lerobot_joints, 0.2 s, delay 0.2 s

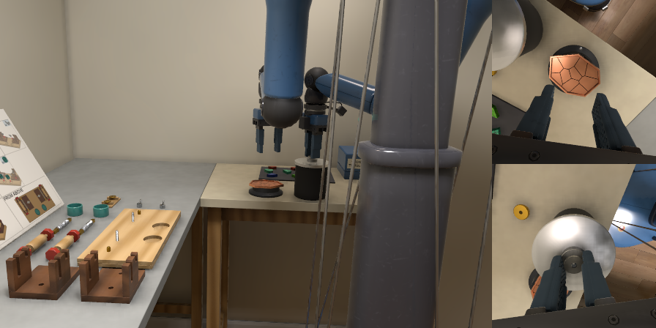R joints -42 15 88 0 -103 -71, 411 82 137, 0 0 -100, -92 -39 0, 23. L joints 0 0 109 0 -108 18, 430 216 147, 0 0 -100, -31 95 0, 48. Torso joints 823. Base. Camera -934 332 409, 97 -3 -22, -3 -100 3
{"right_j1.pos": -42.0, "right_j2.pos": 14.7, "right_j3.pos": 88.2, "right_j4.pos": -0.1, "right_j5.pos": -103.0, "right_j6.pos": -71.2, "right_grip.pos": 24, "left_j1.pos": 0.2, "left_j2.pos": -0.1, "left_j3.pos": 108.5, "left_j4.pos": 0.2, "left_j5.pos": -108.4, "left_j6.pos": 17.8, "left_grip.pos": 51, "t1.pos": 823.4, "forward.pos": 0.0, "left.pos": 0.0, "turn_left.pos": 0.0}

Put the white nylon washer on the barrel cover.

{"right_j1.pos": -41.9, "right_j2.pos": 14.6, "right_j3.pos": 87.7, "right_j4.pos": -0.1, "right_j5.pos": -102.3, "right_j6.pos": -71.2, "right_grip.pos": 36, "left_j1.pos": 0.2, "left_j2.pos": -0.1, "left_j3.pos": 108.5, "left_j4.pos": 0.2, "left_j5.pos": -108.4, "left_j6.pos": 17.8, "left_grip.pos": 51, "t1.pos": 823.4, "forward.pos": 0.0, "left.pos": 0.1, "turn_left.pos": 0.0}
